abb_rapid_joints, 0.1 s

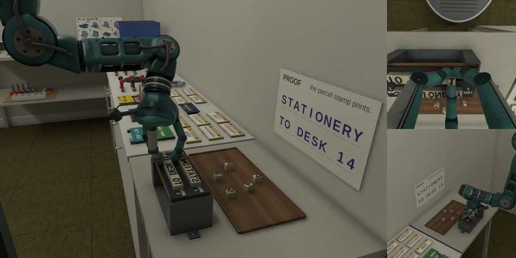R joints -4 -1 89 -35 -108 -62, 343 -43 835, 2 0 -100, 48 88 1, 14, tips 0 -8 152, 7 4 152, -25 14 153. Torso joints 813. Base. Camera 236 -663 1173, 27 88 -39, 96 -29 0
MoveAbsJ [-3.8,-0.6,89.4,-35.0,-108.3,-62.4], vmax, fine, tool0;
g_MoveTo 13.8;
Set_thumb [0.0,-8.2,152.3];
Set_index [7.5,4.3,152.4];
Set_middle [-24.9,14.4,153.5];
Set_torso [813.3];
Set_base [0.0,0.0,0.0];

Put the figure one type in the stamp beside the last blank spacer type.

MoveAbsJ [-3.9,-0.7,89.6,-35.0,-108.3,-62.4], vmax, fine, tool0;
g_MoveTo 0.3;
Set_thumb [0.0,-4.9,150.8];
Set_index [3.8,2.5,150.7];
Set_middle [-18.2,10.6,151.4];
